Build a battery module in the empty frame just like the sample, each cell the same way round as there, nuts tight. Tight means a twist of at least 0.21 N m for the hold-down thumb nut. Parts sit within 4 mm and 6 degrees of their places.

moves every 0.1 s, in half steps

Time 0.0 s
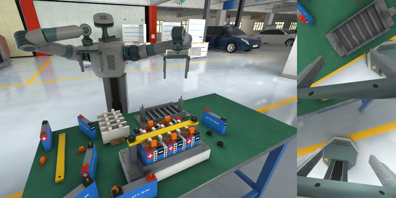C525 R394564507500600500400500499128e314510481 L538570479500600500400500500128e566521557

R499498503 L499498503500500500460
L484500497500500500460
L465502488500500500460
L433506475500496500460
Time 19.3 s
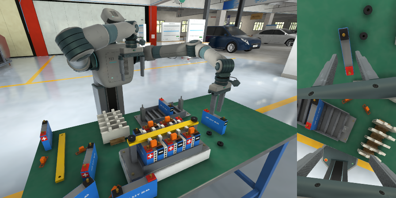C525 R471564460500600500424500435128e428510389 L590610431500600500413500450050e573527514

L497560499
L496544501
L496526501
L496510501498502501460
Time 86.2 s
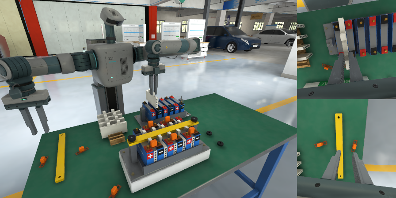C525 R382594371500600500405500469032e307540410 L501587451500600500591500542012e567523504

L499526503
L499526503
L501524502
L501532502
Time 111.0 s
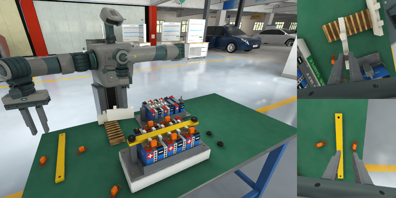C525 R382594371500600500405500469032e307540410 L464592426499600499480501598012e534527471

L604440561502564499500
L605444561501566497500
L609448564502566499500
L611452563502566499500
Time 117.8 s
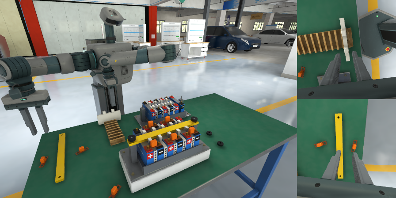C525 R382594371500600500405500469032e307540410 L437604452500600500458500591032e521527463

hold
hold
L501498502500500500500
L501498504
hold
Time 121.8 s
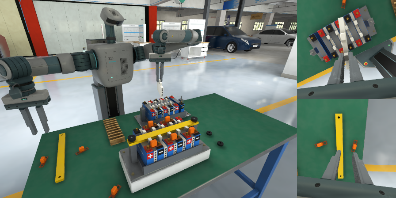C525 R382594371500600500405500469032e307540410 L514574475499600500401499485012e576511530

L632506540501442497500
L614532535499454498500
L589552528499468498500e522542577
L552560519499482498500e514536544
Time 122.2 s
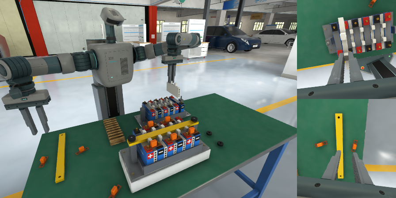C525 R382594371500600500405500469032e307540410 L531578480500600500408500462012e581517548

L526554509
L508534504
hold
L499504504
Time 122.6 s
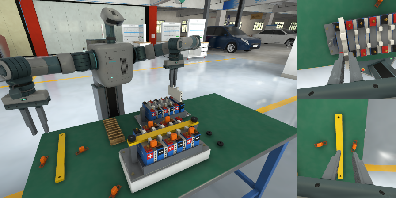C525 R382594371500600500405500469032e307540410 L535585481500600500409500458012e582521551

hold
hold
hold
L499510503501500502500
L497520503
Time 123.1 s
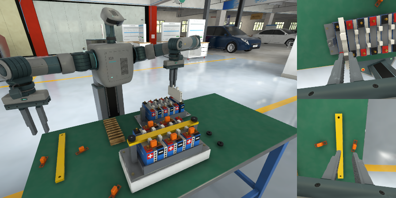C525 R382594371500600500405500469032e307540410 L534586481500600500409500459012e582521551

L497528505
L497526505
L499524504
L499524503
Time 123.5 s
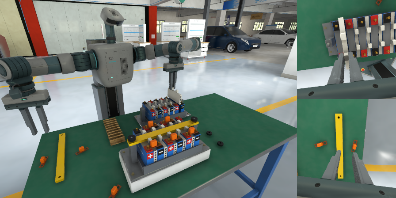C525 R382594371500600500405500469032e307540410 L534590481500600501409500458012e583524551

L501532502
L499542503
L501554504
L499562504
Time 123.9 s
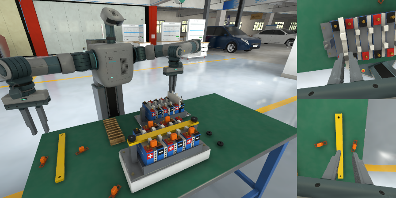C525 R382594371500600500405500469032e307540410 L534597481500600501409500458012e583528550

L499562504
L499556503
L501542502
L501530502
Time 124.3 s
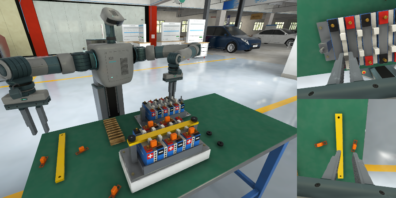C525 R382594371500600500405500469032e307540410 L534607481499600501409500459012e584534550

L501516502
hold
hold
hold
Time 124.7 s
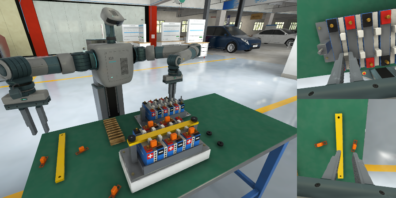C525 R382594371500600500405500469032e307540410 L534609481500600500409500458012e584535550

R492516502500502500503 L501498502501500502510
R482540502500504500500 L501494502501500502509e501490502
R466572500500506500500 L501478502
R458594499500510500500 L501460502
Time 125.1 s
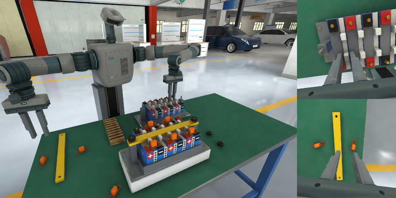C525 R380600371500600500404500471035e305541412 L534608481499600500409499458021e584534550

R456606499500512500500 L506440500
R460604500498512501500 L519428494
R473586500498508501500 L547430483
R484562503e497506503 L574440470
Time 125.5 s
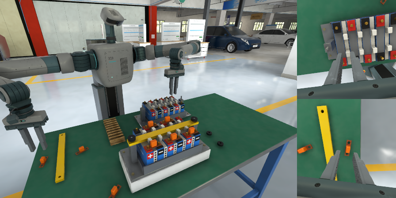C525 R373617371500600500403500477035e302541416 L537598480499600500409499458021e584528551

R494534502e499506498 L599458462
Re501506497 L612472456499500498500
L618484454
L619492452e500500485
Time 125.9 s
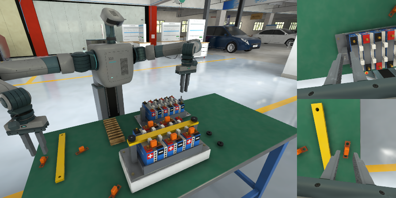C525 R372622370500600500403500477035e301542417 L555592472499600501409499459021e583527552

L619500452e499502477
L619504452e498500473
L619506452
L619506452
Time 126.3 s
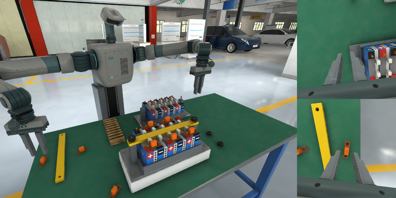C525 R372622370500600500403500477035e301541417 L575592464498600501409499458021e583527548

L614508455
L602508459
L580506468
L558504477
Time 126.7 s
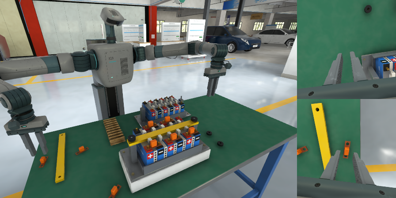C525 R372622370500600500403500477035e301541417 L591593457498600501409499458021e582529541

R499498504 L534502487
hold
hold
hold
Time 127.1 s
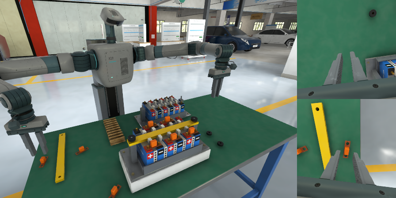C525 R372622371500600500403500477035e301541417 L597594455499600501409500458021e582530538

R501498502
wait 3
L499498503
hold
hold
R499516503
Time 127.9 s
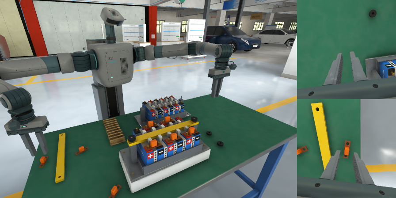C525 R372622371500600500403500477035e301541417 L597594454500600500409500458021e582530538

R499536503
R499548503
R500546500
R501534502
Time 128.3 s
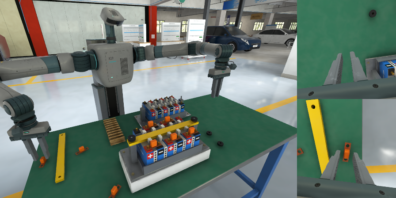C525 R372630371500600500403500477035e302542416 L597594454500600500409500458021e582530538

R499522503
R499510503
R499502503500500500465
hold
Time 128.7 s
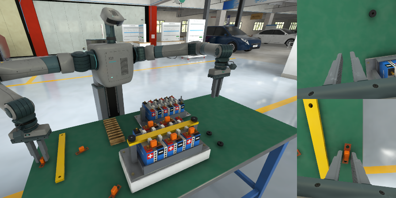C525 R372632371500600500403500477013e303542415 L596594454500600500409500458021e582530538

R501496502
hold
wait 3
R501474504
R506450506
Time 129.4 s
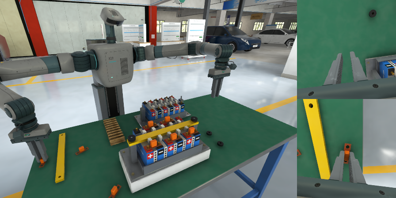C525 R372631371500600500403500477013e303542415 L597594454500600500409500458021e582530538

R526426517500504500500
R554414531500510500500
R582418547500518500500
R602428558500526500500
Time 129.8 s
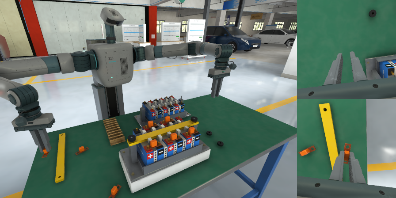C525 R379618375500600500402500482013e304541414 L596594455500600500409500458021e582530538

R615442564500532500500
R619450569500536500500
R621458570502540499500e590494419 Le499504496
R623462570501540497500e602490417
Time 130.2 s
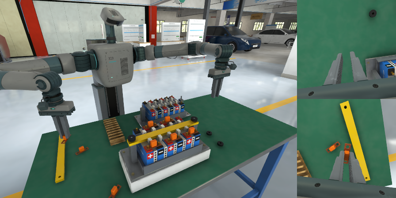C525 R399610385499600500400499502013e316542402 L597594454500600500409500458021e582530538

R623466570501542497500e614482415 Le499498496
R624468572502542499500
R624468572500542500500
R626470571500542500500
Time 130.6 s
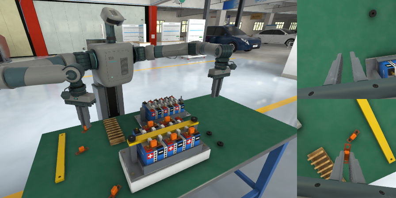C525 R420604397499600500404499526013e336539388 L597594455500600500409500458021e582529538

R626470571499542498500e652476437
R626470571501542497500
R624468572501542497500
R624468572501542497500
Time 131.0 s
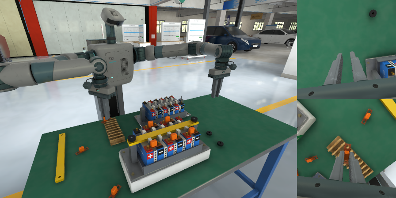C525 R441599409499600500413500549013e362535378 L597594455500600500409500458021e582530539

R624468572499540498500
R624470572500540500500e667470491
R623470570500542500500e663466503
R623472570501542497500e656468515
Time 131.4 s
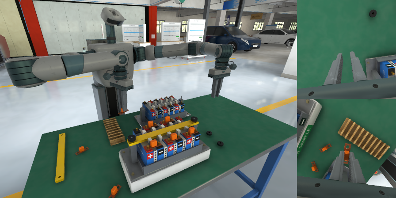C525 R462594420499600500427499568013e391529376 L597594455500600500409500458021e582529539

R623474570499542498500e650474522
R624476572499540498500e649474532
R624482572499538498500e645480540
R624492572499536498500e639488546
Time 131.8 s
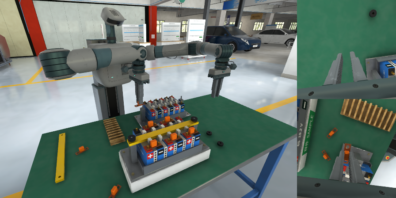C525 R484591432499600500445500584013e417524381 L597594455500600500409500458021e582529539

R616506566501528497500e625500548
R602522558501520497500 L496498501
R572534540499512498500
R541538525
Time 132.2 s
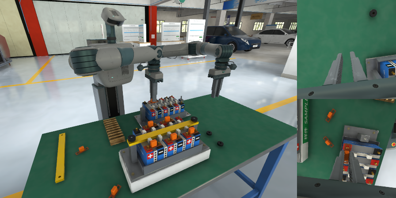C525 R502593443499600500458499591013e436525389 L597594455500600500409500459021e582529539

R516528512
hold
R500504500
hold
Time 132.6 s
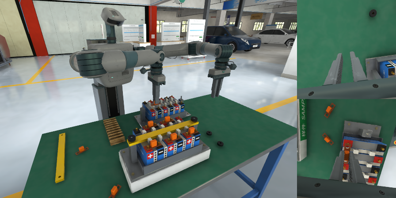C525 R504597444500600500458500591013e439527390 L597594455500600500409500459021e582529539

hold
hold
hold
R496498499
R493498498
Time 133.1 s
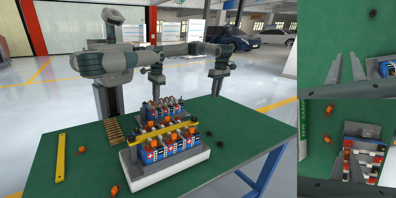C525 R504597444500600500458500591013e439527390 L597594455500600500409500458021e582529539

R491498497
hold
hold
hold
R498500501
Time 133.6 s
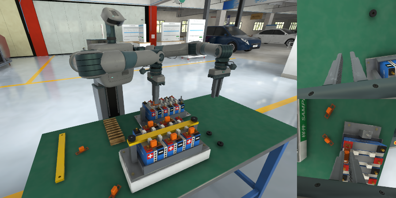C525 R504597443500600500458500591013e438527390 L597594455500600500409500458021e582529539

R499508503
R499518504
R497524505
R497524505
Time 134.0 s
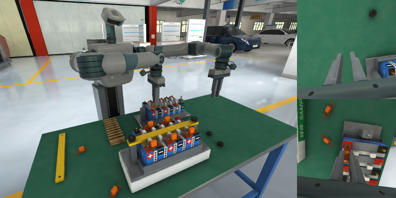C525 R504601444499600500458500591013e439529390 L597594455500600500409500458021e582529539

R497520503
R498516501
R498516501
R498516501
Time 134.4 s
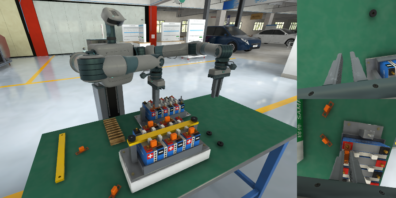C525 R504604444499600500458500591013e439531390 L597594455500600500409500458021e582529539

R496514501
R496510501
R496506501
hold
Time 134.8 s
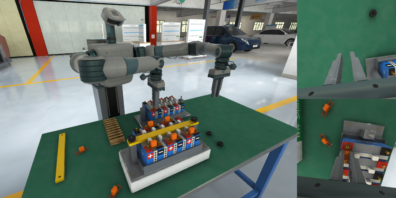C525 R504606444500600500458500591013e439533390 L597594455500600500409500458021e582529539

hold
R498500501500500500510
R498494501500500500508
R498478501
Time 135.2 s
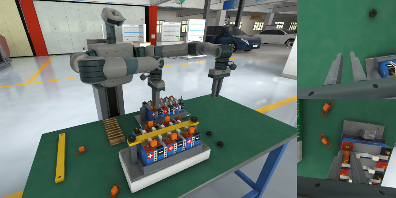C525 R504605444500600500458500591021e439533390 L597594455499600500409500458021e582529539

R496456499
R488436495
R477424486500504500500
R452430467500514500500
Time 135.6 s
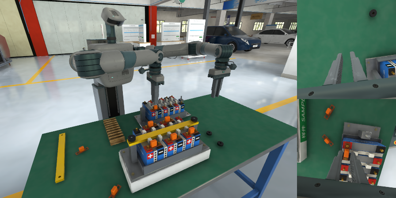C525 R502595443500600500460500591021e437527389 L597594455500600500409500458021e582529539

R427446450500528500513
R405470434500544500500e392478457
R394488425500558500500e377488455
R389502422500568500500e367498458
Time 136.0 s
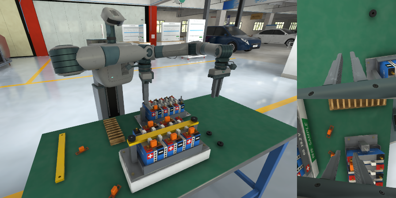C525 R487590432501600500485500599034e421523383 L597594455499600500409500459021e582529539

R389512422501572502500e364508463
R390518420501574502500
R395520416501574502500
R401522408500576500500
